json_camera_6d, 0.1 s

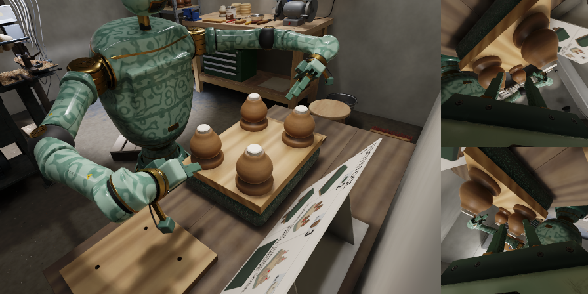R -75 61 615, 44 -10 89, -73 54 42, 36. L 248 -179 870, -60 79 -8, 13 0 -99, 46. Base. Camera 568, -7 -81 -58
{"right": {"position": [-0.075, 0.061, 0.615], "rotation": [0.523, 0.836, -0.166, -0.730, 0.539, 0.420], "gripper": 0.036}, "left": {"position": [0.248, -0.179, 0.870], "rotation": [0.788, 0.607, 0.105, 0.135, -0.004, -0.991], "gripper": 0.046}, "base": [0.000, 0.000, 0.000]}

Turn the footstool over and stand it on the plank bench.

{"right": {"position": [-0.062, 0.054, 0.626], "rotation": [0.390, 0.920, 0.046, -0.787, 0.307, 0.534], "gripper": 0.036}, "left": {"position": [0.245, -0.175, 0.882], "rotation": [0.638, 0.711, 0.296, 0.363, 0.062, -0.930], "gripper": 0.046}, "base": [0.000, 0.000, 0.000]}
